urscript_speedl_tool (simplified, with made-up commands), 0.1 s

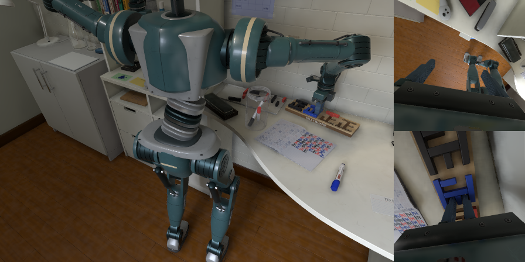R 531 721 999, 1 100 0, 71 0 70, 17. L -269 402 1189, 0 100 0, 92 0 -38, 110. Base. Camera 756, -3 63 78, 100 5 0

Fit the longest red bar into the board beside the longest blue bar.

right: speedl(in_tool([0.000, 0.000, -0.031, 0.00, 0.00, 0.00]), a=5)
right: rq_move(196)
left: speedl(in_tool([0.000, 0.000, 0.000, 0.00, 0.00, 0.00]), a=5)
left: rq_move(0)
set_base([0.000, 0.000, 0.00])
